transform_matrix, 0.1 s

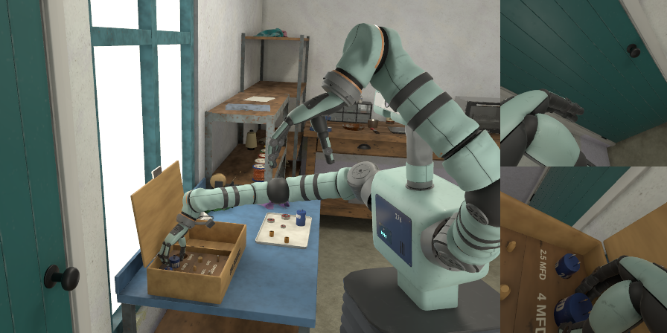R 669 -314 70, 0 0 -100, 87 50 0, 34, tips 13 15 105, 18 62 106, 3 63 105. L 465 290 568, 0 0 -100, -100 0 0, 81, tips 13 10 103, 18 -89 104, 3 -90 105. Base. Camera 683 955 758, -19 -94 -28, -98 19 3
right matrix: -0.501 0.865 -0.003 0.669 0.865 0.501 0.002 -0.314 0.003 -0.001 -1.000 0.070; gripper: 0.034; thumb: 0.013 0.015 0.105; index: 0.018 0.062 0.106; middle: 0.003 0.063 0.105
left matrix: 0.001 -1.000 0.000 0.465 -1.000 -0.001 -0.002 0.290 0.002 0.000 -1.000 0.568; gripper: 0.081; thumb: 0.013 0.010 0.103; index: 0.018 -0.089 0.104; middle: 0.003 -0.090 0.105
base: 0.000 0.000 0.000

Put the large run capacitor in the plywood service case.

right matrix: -0.501 0.865 -0.002 0.669 0.865 0.501 0.002 -0.315 0.003 -0.001 -1.000 0.080; thumb: 0.012 0.016 0.105; index: 0.018 0.062 0.105; middle: 0.004 0.062 0.105
left matrix: 0.001 -1.000 0.000 0.465 -1.000 -0.001 -0.003 0.290 0.003 0.000 -1.000 0.568
